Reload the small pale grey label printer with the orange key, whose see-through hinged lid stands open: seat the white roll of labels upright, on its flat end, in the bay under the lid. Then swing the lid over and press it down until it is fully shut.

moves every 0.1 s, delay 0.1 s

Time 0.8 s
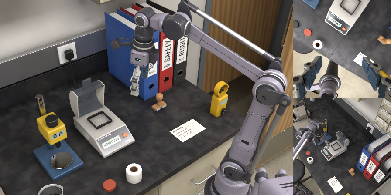C537 R494666484492599507534497594084

R500538463502512505500
R500538463502512505500
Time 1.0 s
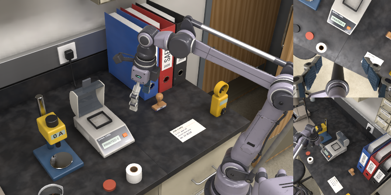C537 R494675475489599510543496590084

R500539463502512505500
R500540464502512505500
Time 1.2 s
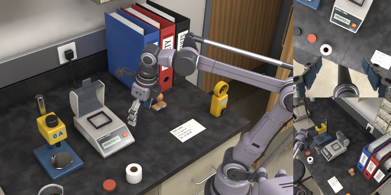C537 R494684467486598513551496586084

R499541466502513505500
R499542467502514506500
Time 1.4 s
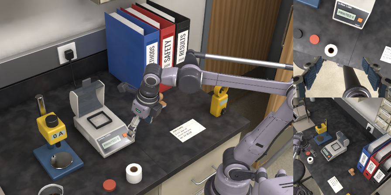C537 R494693459484597517559496580084

R499541471502514506500
R498540478502513505500
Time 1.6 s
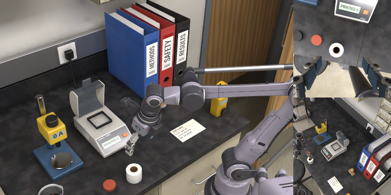C537 R494702452481596521568497574084

R496534487502511504500
R496525495501509504500
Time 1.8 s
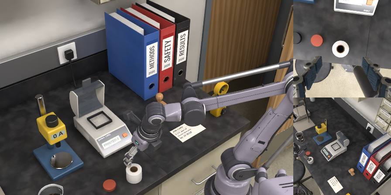C537 R493711448480595525574498567084

R497515499500505502500
R499506500500502501500
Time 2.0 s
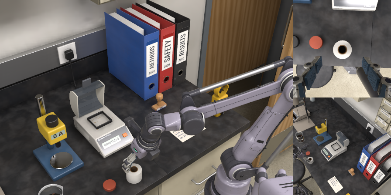C537 R492716448479594527578500562084

hold
hold
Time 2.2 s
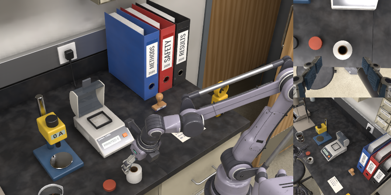C537 R492716448479594527579500561084

R500501501
R498510504
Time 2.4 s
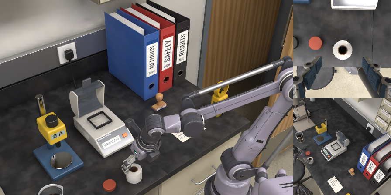C537 R492716448479594527579500561084

R495520506
R493526508
